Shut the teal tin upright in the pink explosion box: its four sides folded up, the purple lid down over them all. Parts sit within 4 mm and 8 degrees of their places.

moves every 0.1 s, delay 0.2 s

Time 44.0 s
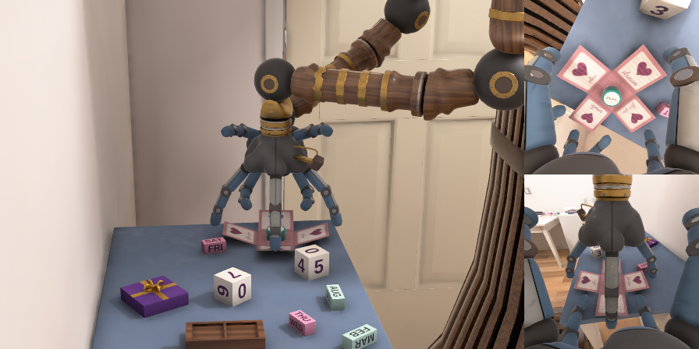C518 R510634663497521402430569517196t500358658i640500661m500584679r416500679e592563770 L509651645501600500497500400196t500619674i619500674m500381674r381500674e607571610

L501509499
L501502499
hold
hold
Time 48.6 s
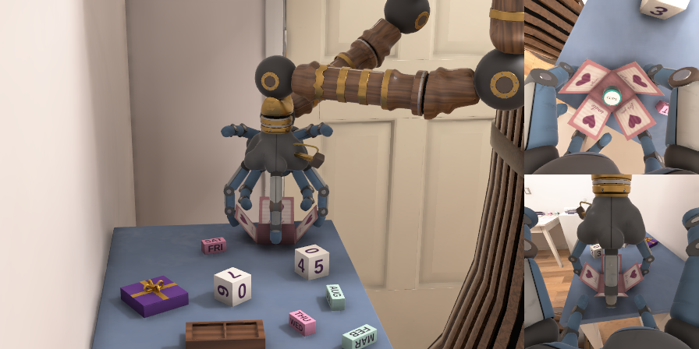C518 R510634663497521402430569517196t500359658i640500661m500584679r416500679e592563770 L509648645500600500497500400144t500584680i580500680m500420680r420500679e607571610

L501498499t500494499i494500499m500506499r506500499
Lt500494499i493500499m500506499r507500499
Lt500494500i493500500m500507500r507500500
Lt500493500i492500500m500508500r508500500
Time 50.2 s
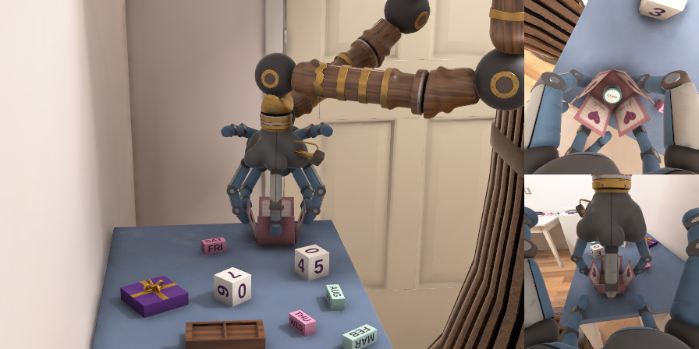C518 R510634663497521402430569517196t500358658i640500661m500584679r416500679e592563770 L509647645500600500497500400101t500561678i559500678m500441679r441500678e607571610

Lt500492501m500506501
Lt500495503m500504502
Lt500495503
Lt500495502m500504501r500500499
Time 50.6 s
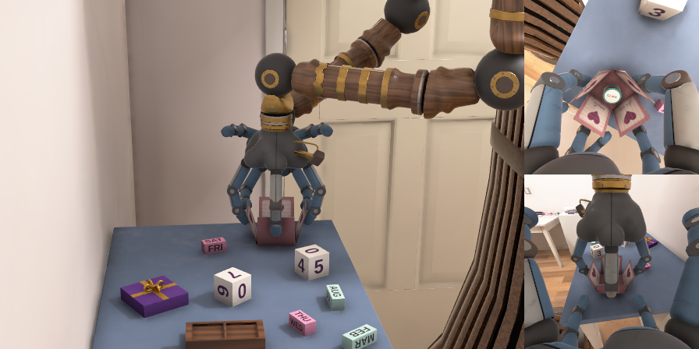C518 R510634663497521402430569517196t500359658i640500661m500584679r416500679e592563770 L509647645500600500497500400102t500561679i560500678m500440679r440500679e607571610

Lt500494502m500504501
Lt500493501i500500501m500504501
Lt500490499m500504501
Lt500485497m500505501
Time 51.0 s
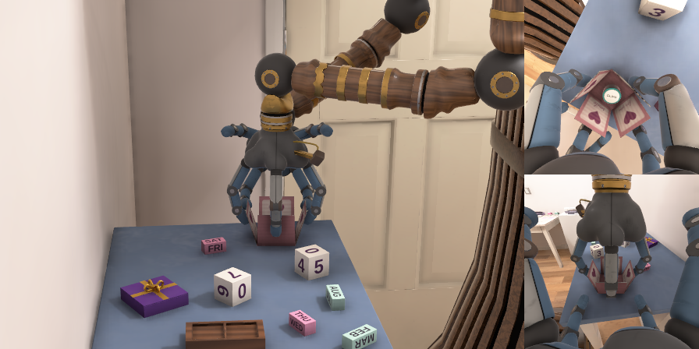C518 R510634663497521402430569517196t500358658i640500661m500584679r416500679e592563770 L509647645500600500497500400090t500554682i561500678m500444681r440500679e607571610

Lt500483495m500507500
Lt500483494m500509499
Lt500484493m500509498
Lt500486495m500509498
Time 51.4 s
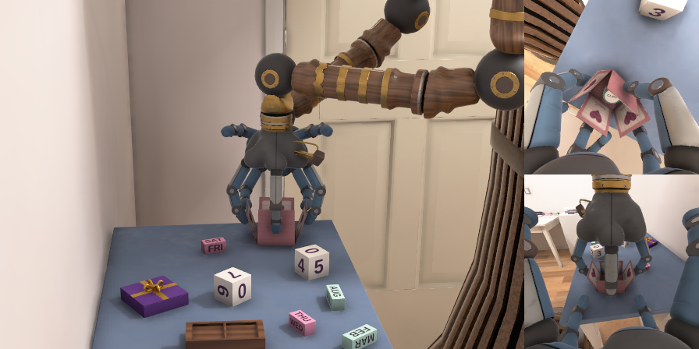C518 R510634663497521402430569517196t500358658i640500661m500584679r416500679e592563770 L509647645500600500497500400071t500539680i561500679m500449682r439500678e607571610

Lt500494499m500509498
Lt500504503m500509497
Lt500514505m500509497
Lt500514505m500509497
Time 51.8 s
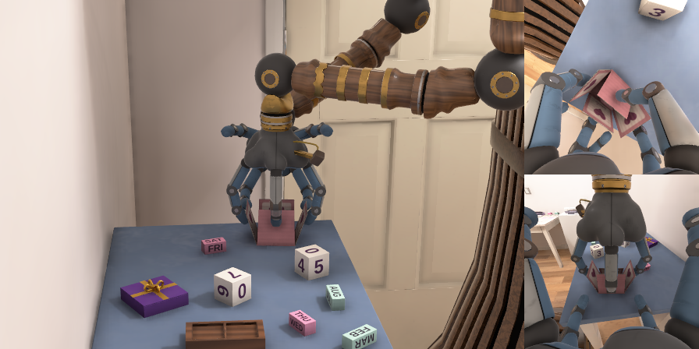C518 R510634663497521402430569517196t500358658i640500661m500584679r416500679e592563770 L509647645500600500497500400045t500523674i561500679m500458680r439500678e607571610

Lt500507503
Lt500501501i495500501m500505500r504500502
hold
Lt500497498r504499501
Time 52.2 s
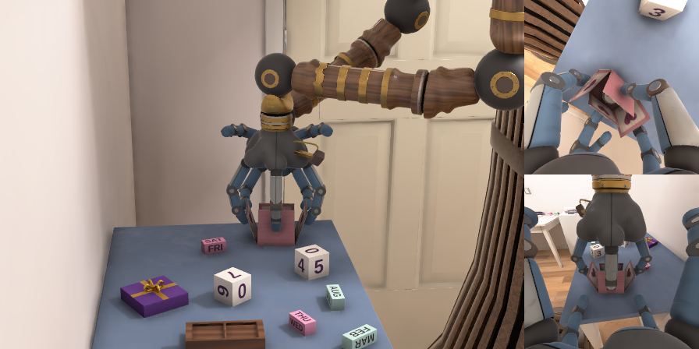C518 R510634663497521402430569517196t500358658i640500661m500584679r416500679e592563770 L509647645500600500497500400050t500537680i561500679m500467678r439500678e607571610

Lt500496498i494500501m500498502r505499501
Lt500496497i495500500m500495502r505499500
Lm500493502
Lt500499500m500495500
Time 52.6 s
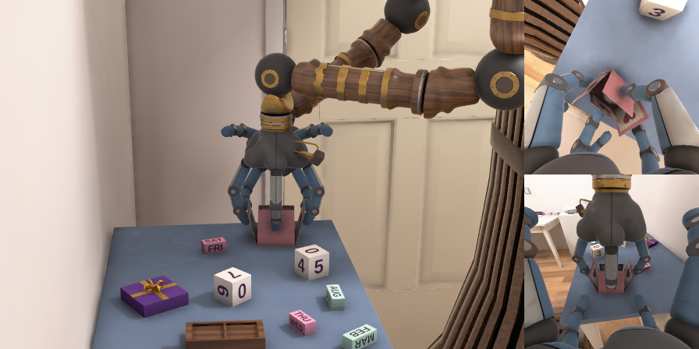C518 R510634663497521402430569517196t500359658i640500661m500584679r416500679e592563770 L509647645500600500497500400046t500534678i557500680m500468679r442500680e607571610

Lt500502502m500499499
hold
hold
hold
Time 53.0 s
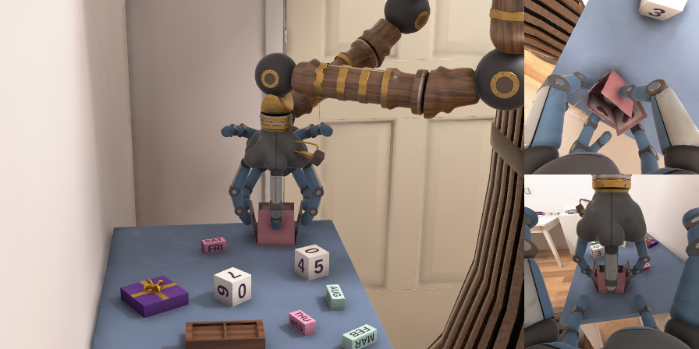C518 R510634663497521402430569517196t500358658i640500661m500584679r416500679e592563770 L509647645500600500497500400051t500533678i555500680m500462680r445499680e607571610

hold
R501506491
R501511482
R501511478
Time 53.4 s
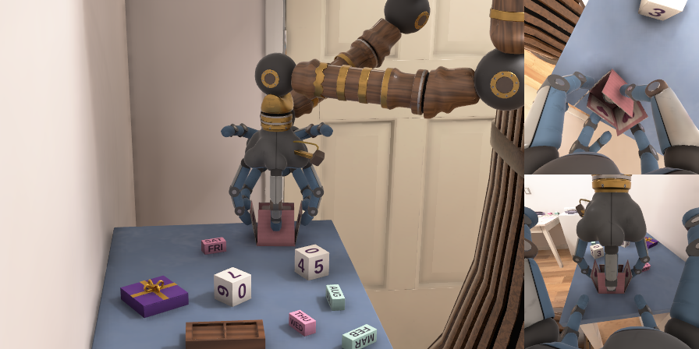C518 R510634663497521402430569517196t500358658i640500661m500584679r416500679e592563770 L509647645500600500497500400052t500534679i555500680m500463679r445499680e607571610

R500508480
R500505481
R500503484
R501501490
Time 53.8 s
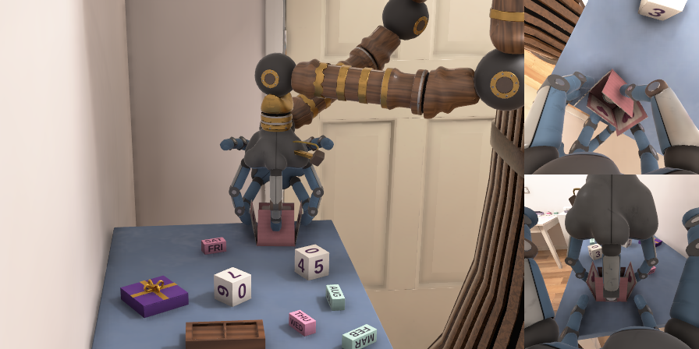C518 R510639654497520402430569517196t500358658i640500661m500584679r416500679e589566762 L509647645500600500497500400052t500534679i555500680m500463679r445499680e607571610

hold
hold
R501499500
hold
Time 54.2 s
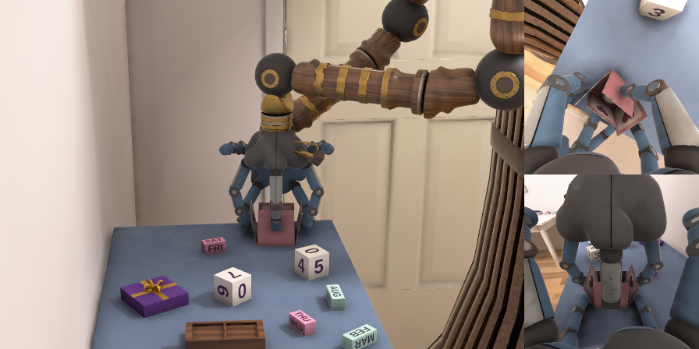C518 R509639650497521402430569517196t500358658i640500661m500584679r416500679e589566758 L509647645500600500497500400052t500534679i555500680m500463679r445499680e607571610

Rm500491501r509500501
hold
hold
Rm500491500r509500500
Rm500491500r509500500
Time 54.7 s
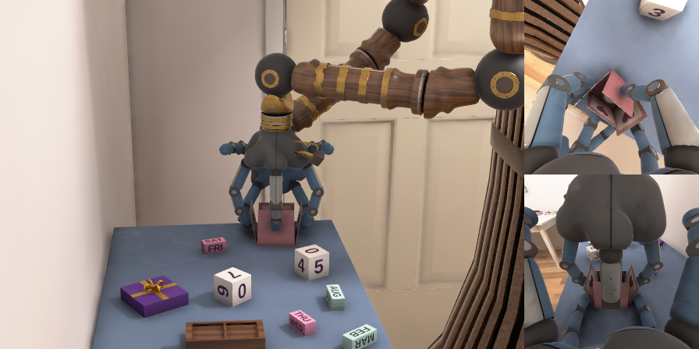C518 R509639650497521402430569517196t500358658i640500661m500579680r421500680e589566759 L509647645500600500497500400052t500534679i555500680m500463679r445499680e607571610

Rm500491500r509500500
Rm500491500r509500500 Lt500501500m500504499
Rm499491499r509500499 Lm500506499
Rm499492499r508500499 Lm500506499
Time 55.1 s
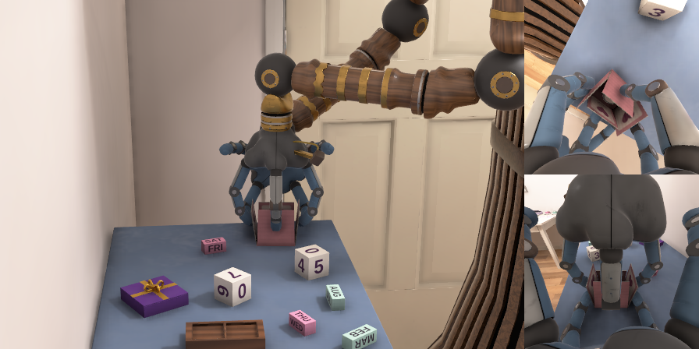C518 R509639650497521402430569517192t500358658i640500661m500570680r429500680e589566759 L509647645500600500497500400052t500534679i554500680m500463679r446499680e607571610

Rm499492499r508501499 Lm500505499
Rm498492499r508502499 Lm500502500
Rm498492499r508502499 Lt500499500m500498500
Lt500498499m500495501
